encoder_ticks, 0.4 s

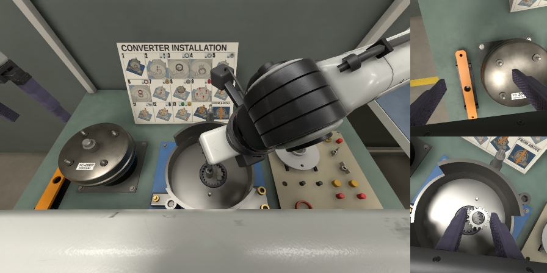R joints 100 25 -90 139 79 -87 92, 317 -39 176, 33 13 -94, 38 -92 1, 45. L joints 75 77 -57 104 91 -109 25, 399 435 213, 0 0 -100, -1 -100 0, 128. Torso joints 335. Base. Head 0 57. Camera 140 0 516, 54 0 -84, 0 -100 0
3186,2335,1027,3631,2945,1058,3097,45,2905,2928,1400,3226,3088,809,2333,128,335,0,0,2048,2047,2700

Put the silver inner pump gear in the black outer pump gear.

3141,2257,972,3629,2860,1067,3152,35,2904,2929,1400,3226,3089,810,2332,128,335,0,0,2048,2048,2700
